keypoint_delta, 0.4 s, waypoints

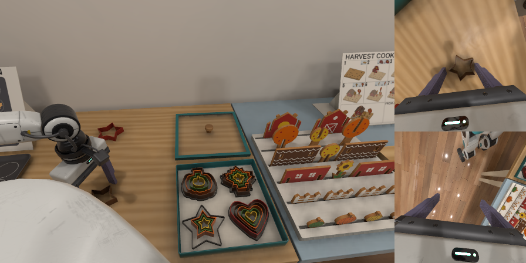R 431 203 -147, 0 100 0, -27 0 96, 128. L -275 498 312, 0 100 0, -30 0 -95, 89. Base. Head 40 40. Camera 526, 0 64 77, 100 0 0

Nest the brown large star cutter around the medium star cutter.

R500500500 L499507500501501500501501500 B500500500 E500500
